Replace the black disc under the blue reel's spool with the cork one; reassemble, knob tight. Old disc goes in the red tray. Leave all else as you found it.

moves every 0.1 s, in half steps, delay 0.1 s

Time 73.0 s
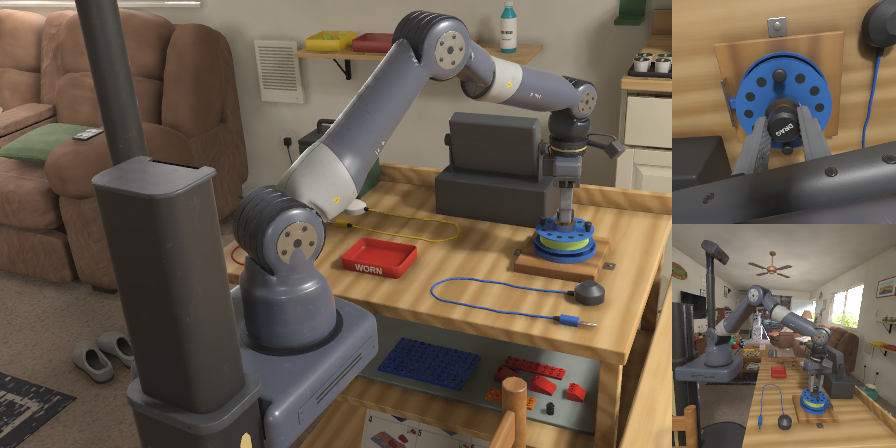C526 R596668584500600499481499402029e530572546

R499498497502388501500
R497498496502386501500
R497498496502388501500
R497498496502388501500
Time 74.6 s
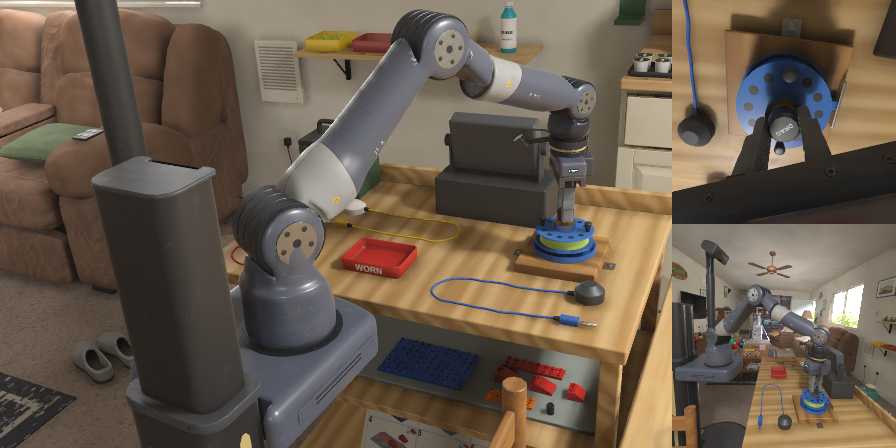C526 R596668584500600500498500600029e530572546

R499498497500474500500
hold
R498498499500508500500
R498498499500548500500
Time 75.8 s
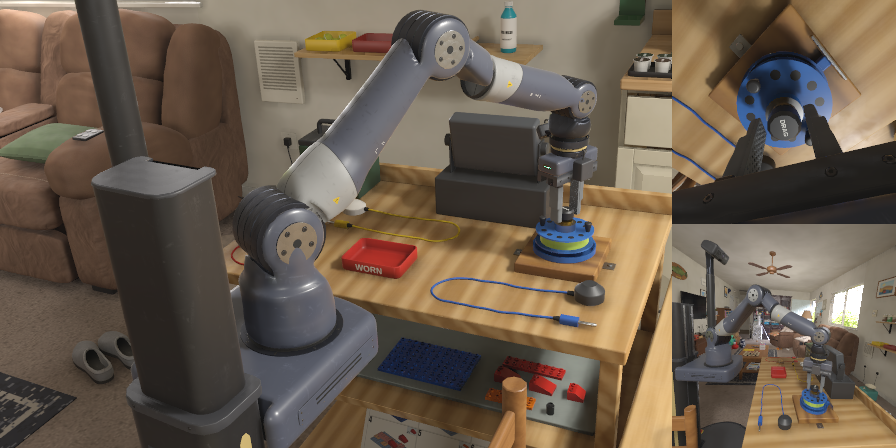C526 R596668584499600500587500549041e530572546

R498498499500612500500
R499498497500614500500
R499498497500612500500
R498498499500612500500
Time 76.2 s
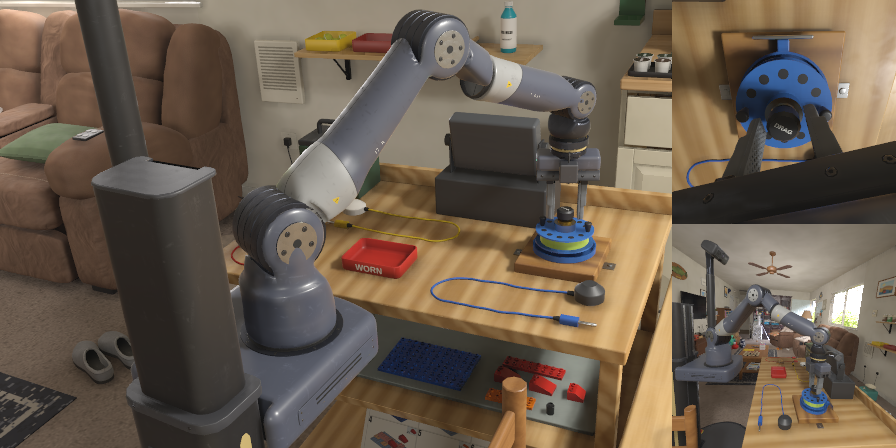C526 R596668584500600500595500468041e530571545

R498498499499612502500
R498498499499612502500
R499500497500612500500
R498498499500612500500
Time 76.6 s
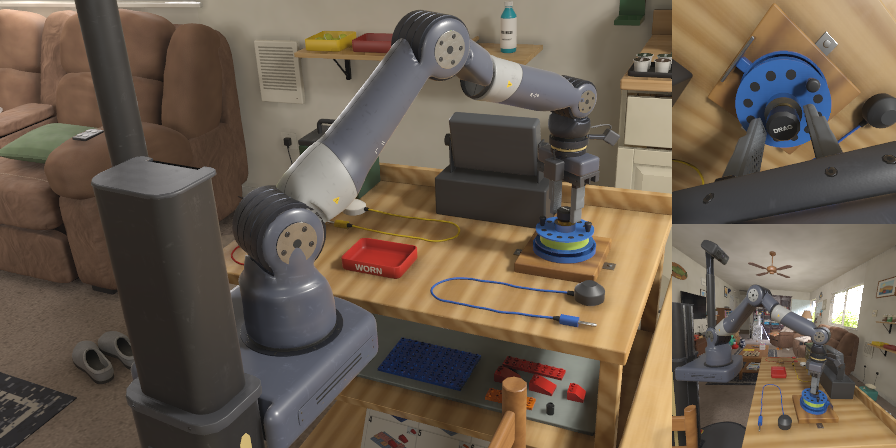C526 R596667584500600500540500408041e530572546

R498498499500610500500
R500498500500612500500
R499498497500612500500
R499498497500612500500
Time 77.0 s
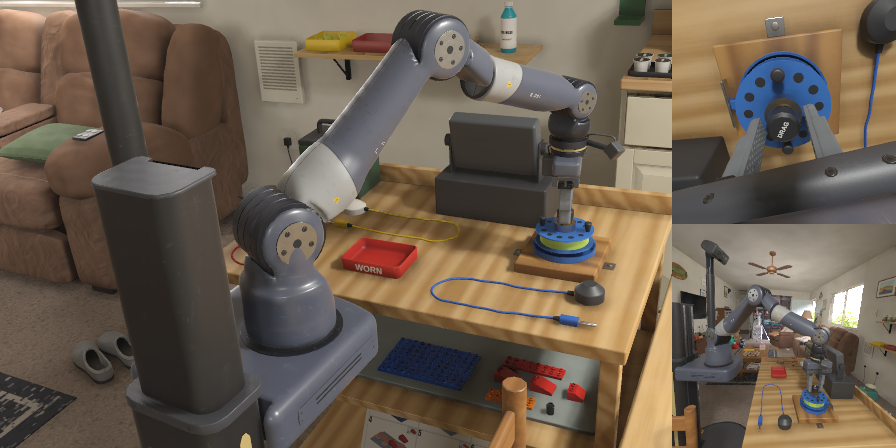C526 R596668584500600500459500409041e530572546

R498498499500602500500
R498498499500564500500
hold
hold
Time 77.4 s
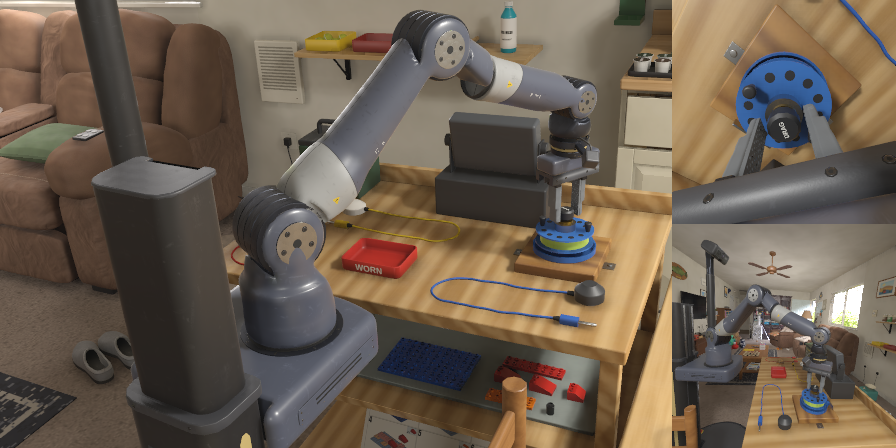C526 R596668584500600500410500457041e530572546

R498498499500500500460
R498500499500500500460
R498500499500500500460
hold
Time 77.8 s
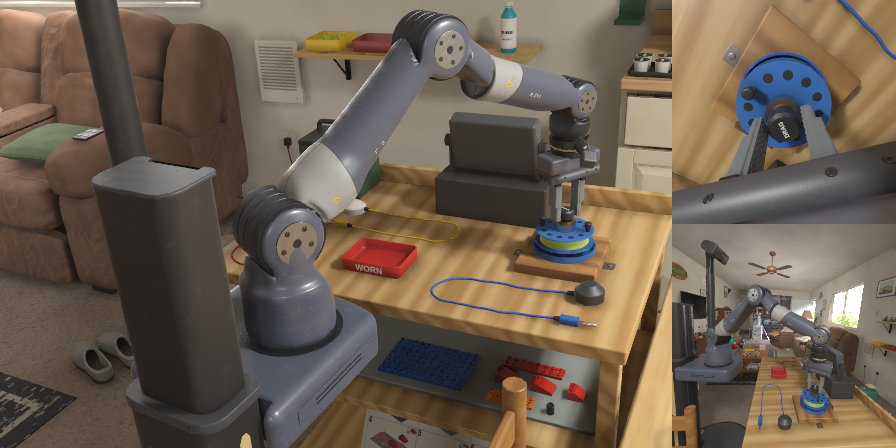C526 R596668584500600500409500458032e530572546

hold
hold
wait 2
R498498499500454500500
R498498499500406500500
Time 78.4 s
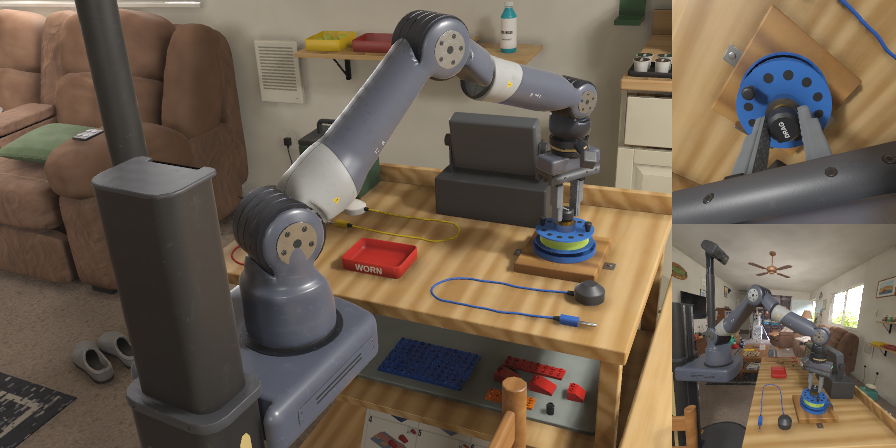C526 R596668584500600500411500455031e530572546

R498498499500388500500
R499498497501390498500
R499498497501388498500
R499498497500388500500
